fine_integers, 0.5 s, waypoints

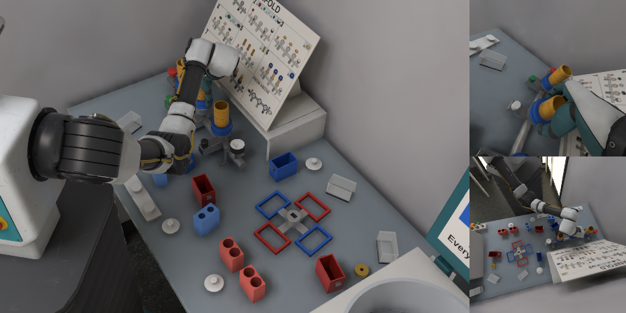R 608 -230 125, -1 0 -100, 77 64 -1, 53, tips 15 13 124, 21 81 125, 4 80 125, -13 75 121, -28 76 109. Base. Camera -555 -525 1186, 66 11 -74, 17 -99 0
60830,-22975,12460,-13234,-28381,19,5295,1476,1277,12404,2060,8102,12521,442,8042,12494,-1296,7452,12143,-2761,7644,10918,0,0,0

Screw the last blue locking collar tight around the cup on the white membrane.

60860,-22996,11475,-13252,-28399,16,3821,1520,2708,12215,2077,7188,12455,400,7532,12394,-1298,7435,12140,-2755,7629,10918,-5,-5,-1
